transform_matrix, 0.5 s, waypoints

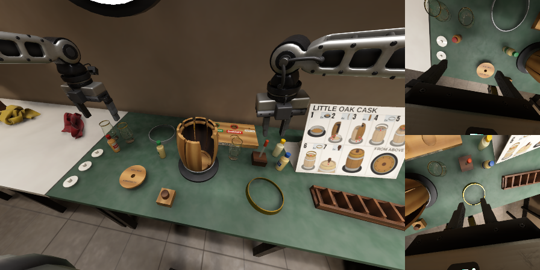R 458 -152 270, 0 -19 -98, -2 -98 19, 36. L 470 450 253, 0 0 -100, 0 -100 0, 110. Base. Camera 122 13 547, 72 12 -69, 16 -99 0
right matrix: 1.000 -0.020 0.002 0.458 -0.020 -0.982 -0.188 -0.152 0.006 0.188 -0.982 0.270; gripper: 0.036
left matrix: 1.000 0.001 0.000 0.470 0.001 -1.000 -0.001 0.450 0.000 0.001 -1.000 0.253; gripper: 0.110
base: 0.000 0.000 0.000

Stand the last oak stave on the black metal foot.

right matrix: 0.999 -0.041 -0.006 0.432 -0.042 -0.979 -0.202 -0.306 0.003 0.202 -0.979 0.269
left matrix: 1.000 0.001 0.000 0.470 0.001 -1.000 0.000 0.450 0.000 0.000 -1.000 0.253
